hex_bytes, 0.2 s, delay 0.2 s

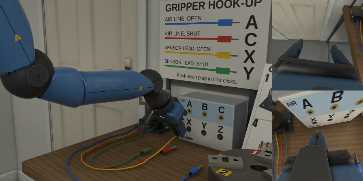R 133 304 875, 45 75 48, 73 0 -68, 10. L -367 223 1084, 52 68 52, 65 8 -76, 94. Base. Camera 1209, 0 20 98, 100 1 0

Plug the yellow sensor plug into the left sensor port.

81B80681A800800800FFE800800800800800800000800800800
